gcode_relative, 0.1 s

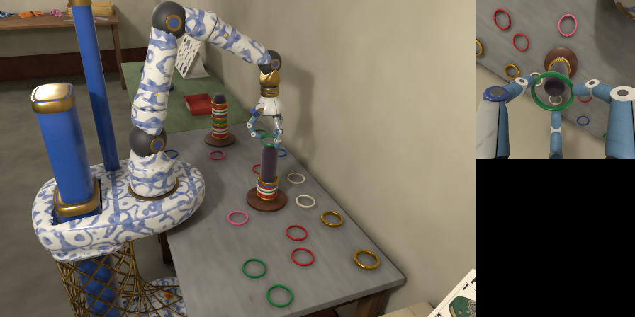R 455 -1 255, 1 -13 -99, -8 99 -13, 62, tips 0 -47 149, 30 19 133, -30 18 134. Base. Camera -9 -990 837, 29 80 -52, 95 -33 2

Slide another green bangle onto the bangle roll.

G91 G1 X0.2 Y-1.1 Z-9.2 A0.0 B-0.7 C0.0 S47.2
